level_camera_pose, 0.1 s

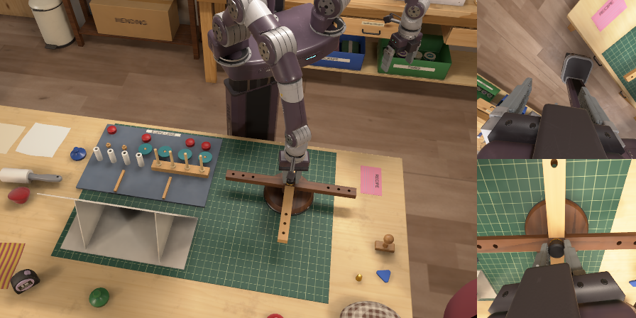R 170 1210 878, -1 100 0, 100 1 -3, 31. L 551 998 1222, 0 100 0, -91 0 -42, 94. Base. Camera 1311, -1 78 62, 100 1 0
R543802469499600500600501497031 L638750555500600500409500458094 B500500500

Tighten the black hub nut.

R543802469499600501589501454000
